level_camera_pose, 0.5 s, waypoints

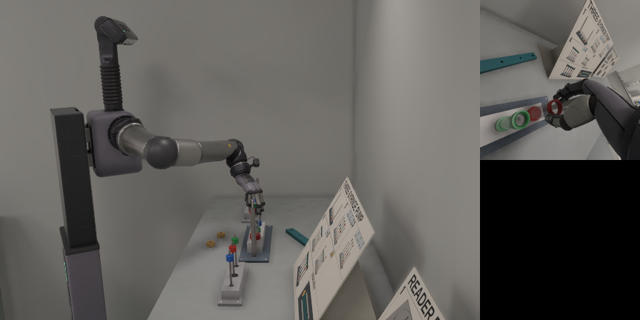R 25 471 1434, 0 100 0, 50 0 -87, 28, tips 11 19 104, 20 59 105, 5 60 106, -8 34 49. Base. Camera 604, -1 21 98, 100 4 0
R506618609500600500550500413028t500500500i500500500m500500500r500500500 B500500500

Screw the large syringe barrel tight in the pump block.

R506618608499600501600501503031t501498500i500502500m500501500r500500504
